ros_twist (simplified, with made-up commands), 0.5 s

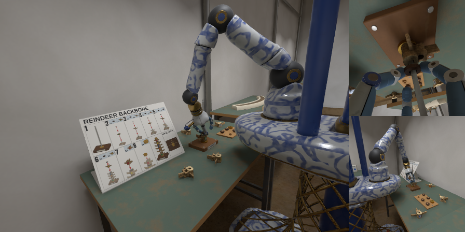R 381 118 845, 9 -50 -86, 75 -53 38, 36, tips 0 -10 146, 27 16 148, -31 18 147. Base. Camera -177 741 1168, 78 -57 -26, -61 -79 -8

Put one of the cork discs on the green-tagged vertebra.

twist: {linear: {x: 0.000, y: 0.000, z: -0.017}, angular: {x: 0.00, y: 0.00, z: 0.00}}
gripper: {position: 0.021}
thumb: {thumb_x: 0.000, thumb_y: 0.000, thumb_z: 0.000}
index: {index_x: 0.000, index_y: 0.000, index_z: 0.000}
middle: {middle_x: 0.000, middle_y: 0.000, middle_z: 0.000}
cmd_vel: {linear: {x: 0.000, y: 0.000}, angular: {z: 0.000}}
